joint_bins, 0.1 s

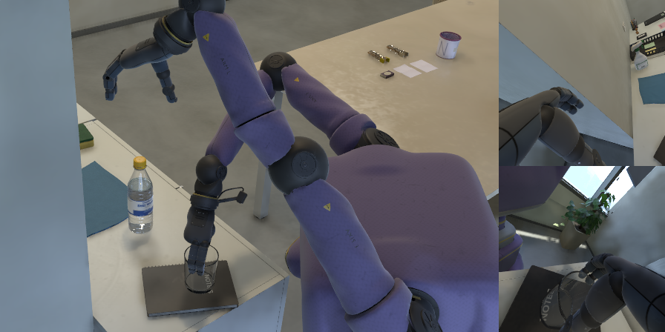R joints -56 133 40 118 116 -21 -38, 435 -177 101, 2 -1 -100, 17 99 -1, 73, tips 14 -8 105, 26 81 107, 7 81 107. L joints 142 -24 -33 12 36 -105 31, 541 -35 593, 0 0 -100, -100 0 0, 83, tips 17 11 104, 26 -92 107, 7 -92 107. Torso joints 268. Camera 349 945 1144, 0 -82 -57, -100 -5 8

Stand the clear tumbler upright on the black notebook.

128 128 128 128 128 128 128 197 128 119 127 128 135 128 128 132 128 128 128 128 128 128 128 128 255 128 128 128 128 128 128 128 128 128 128
